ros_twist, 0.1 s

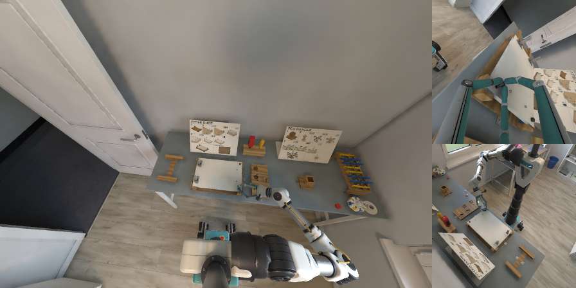R 397 -149 930, 27 83 -48, 90 -4 43, 8, tips 0 -10 199, 6 4 197, -12 9 199. Base. Camera 47 -6 1983, 57 4 -82, 6 -100 -1

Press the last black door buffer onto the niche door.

twist: {linear: {x: 0.000, y: 0.000, z: 0.000}, angular: {x: 0.00, y: 0.00, z: 0.00}}
gripper: {position: 0.000}
thumb: {thumb_x: 0.000, thumb_y: 0.000, thumb_z: 0.000}
index: {index_x: 0.000, index_y: 0.000, index_z: 0.000}
middle: {middle_x: 0.000, middle_y: 0.000, middle_z: 0.000}
cmd_vel: {linear: {x: 0.000, y: 0.000}, angular: {z: 0.00}}
